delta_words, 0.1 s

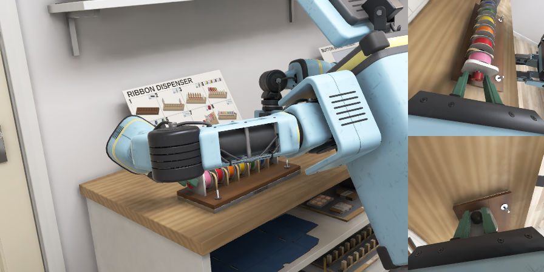R 170 464 1403, -9 97 -22, 67 -10 -74, 25. L -81 461 1181, 61 70 37, 66 -19 -73, 34. Base. Camera 523, -2 28 96, 100 8 0

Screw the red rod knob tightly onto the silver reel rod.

R left 1 down 1 away 1 tipaway 3 cw 1 tipleft 2 close 11 L down 2 away 1 tipnear 18 tipright 17 B500500500
